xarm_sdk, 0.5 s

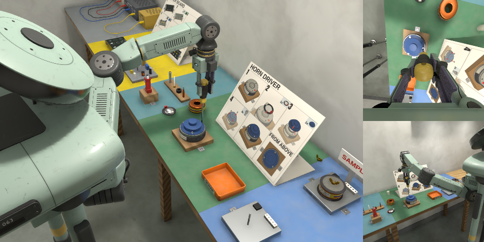R 758 167 231, 0 0 -100, 100 -6 0, 31. Base. Camera -5 -594 924, 51 60 -62, 76 -65 0
arm.set_servo_cartesian([758.5, 167.1, 231.2, 180.0, -0.3, 86.4])
arm.set_gripper_position(217)
base.move(0.0, 0.0, 0.0)

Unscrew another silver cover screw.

arm.set_servo_cartesian([759.2, 168.4, 229.2, 179.8, -0.2, 117.5])
arm.set_gripper_position(0)
